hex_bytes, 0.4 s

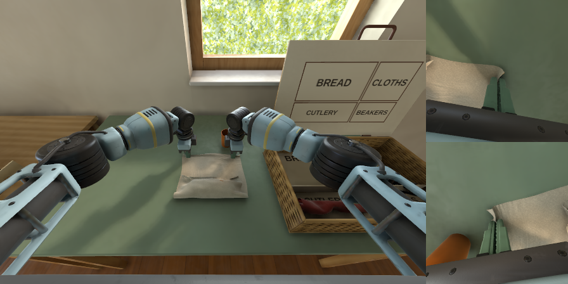R 95 516 431, 0 100 0, 1 0 -100, 2. L -117 516 436, -1 100 1, -1 -1 100, 2. Base. Head 0 45. Camera 530, 0 70 71, 100 0 0

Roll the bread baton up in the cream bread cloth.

7F78F36838828097FDF547F46F568E7747F97F5F36800800800800800
